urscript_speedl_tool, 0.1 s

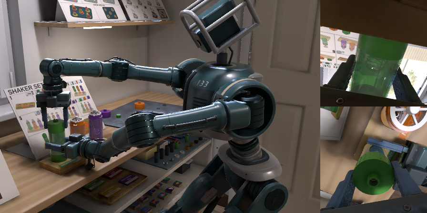R -373 396 1101, 0 100 0, 99 0 12, 59. L -384 468 1106, -92 0 38, -38 1 -92, 57. Base. Camera 558, 0 28 96, 100 -1 0

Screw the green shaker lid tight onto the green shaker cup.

speedl(in_tool([0.000, 0.000, 0.000, 0.00, 0.00, 0.00]), a=5) # right
rq_move(141) # right
speedl(in_tool([0.000, 0.000, 0.000, 0.00, 0.00, 0.00]), a=5) # left
rq_move(145) # left
set_base([0.000, 0.000, 0.00])
